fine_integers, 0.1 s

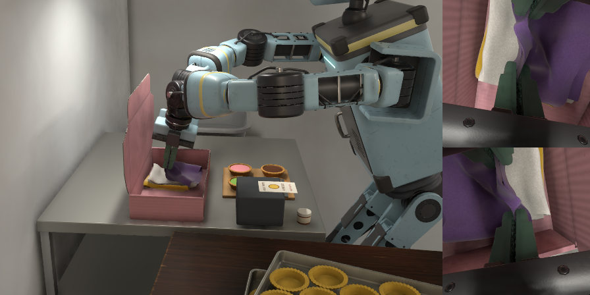R 607 123 61, 21 25 -94, 98 -1 22, 2. L 604 192 62, 21 -13 -97, -98 2 -21, 3. Base. Camera 458 1451 580, 0 -94 -35, -100 -1 3
60653,12289,6137,-21562,-21909,-5207,238,60447,19175,6181,-21245,21984,-3645,289,0,0,0

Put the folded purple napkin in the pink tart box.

61243,12242,5927,-21636,-22088,-5640,498,60905,19198,5969,-20943,21738,-4050,0,2,2,0
